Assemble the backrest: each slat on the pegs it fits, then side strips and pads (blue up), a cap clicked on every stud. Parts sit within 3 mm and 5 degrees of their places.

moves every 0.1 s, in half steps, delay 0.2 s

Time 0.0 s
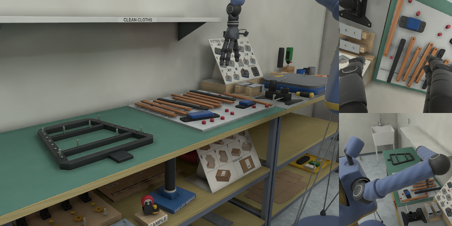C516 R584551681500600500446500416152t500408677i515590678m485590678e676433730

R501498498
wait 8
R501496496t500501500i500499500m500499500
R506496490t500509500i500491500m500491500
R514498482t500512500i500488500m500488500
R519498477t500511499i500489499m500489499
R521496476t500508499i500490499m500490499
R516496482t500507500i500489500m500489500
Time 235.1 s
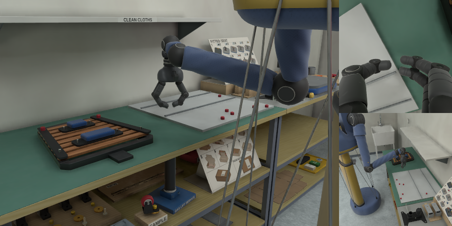C516 R504589581499600500403499476018t500479659i515520660m485519660e603553511

R603500510e552494460
R603500510
R604498508
R604498508
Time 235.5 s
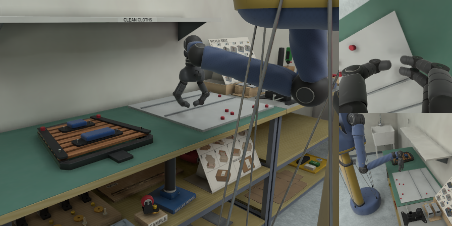C516 R527589584499600500403499476018t500479659i515520660m485519660e615552501

R600500508e531494461
R591504509
R576512507
R557520504
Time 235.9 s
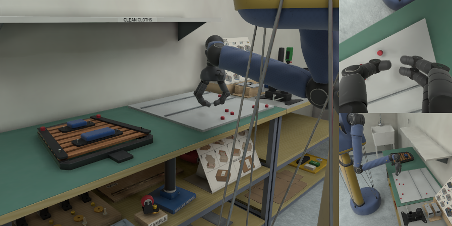C516 R549589586499600500403499476018t500479659i515520660m485519660e623551489

R536526503
R517524501
R505516498
hold
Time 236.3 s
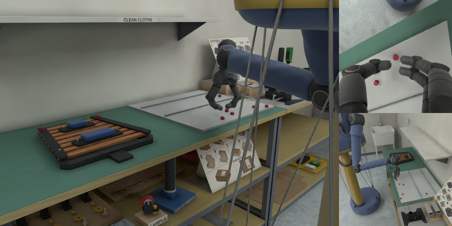C516 R561594587499600500403499476018t500479659i515520660m485519660e622551481

hold
hold
hold
hold
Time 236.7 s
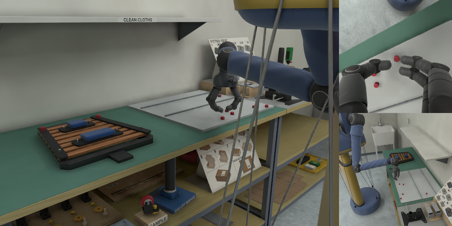C516 R561596587500600500403500476018t500479659i515520660m485519660e622551480

R498498499
hold
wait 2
R499510497
R499520497
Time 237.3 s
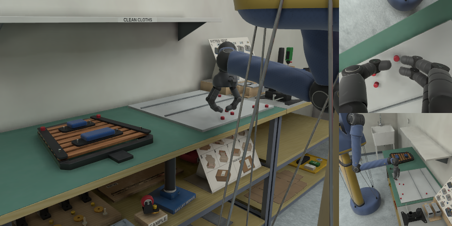C516 R561596587500600500403500476018t500479659i515520660m485519660e622551480

R498524499
R498524499
R499524497
R499520497501500498500e492500498
